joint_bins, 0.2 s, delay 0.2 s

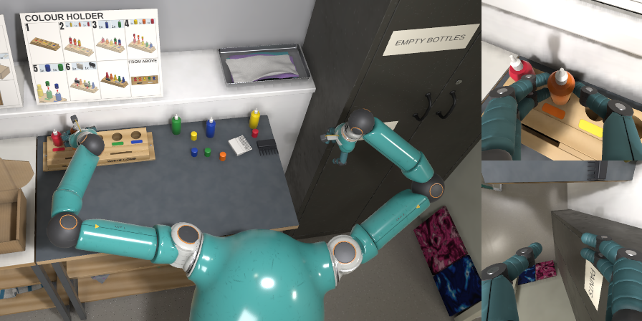R joints 139 85 -57 113 113 -108 54, 451 -219 222, 25 6 -97, 94 22 25, 53, tips 0 -36 145, 12 34 147, -12 34 147. L joints 109 127 -82 109 -114 49 -30, 526 631 88, 63 42 -65, 56 -83 1, 27, tips 0 22 145, 12 -22 146, -12 -22 146. Torso joints 272. Base. Camera -494 200 1526, 56 -8 -83, 3 -99 11

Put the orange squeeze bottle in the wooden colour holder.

128 128 128 128 128 128 128 108 128 128 128 128 128 128 128 128 128 127 128 126 129 125 126 131 25 128 128 128 128 128 128 128 128 128 128 128 128 128
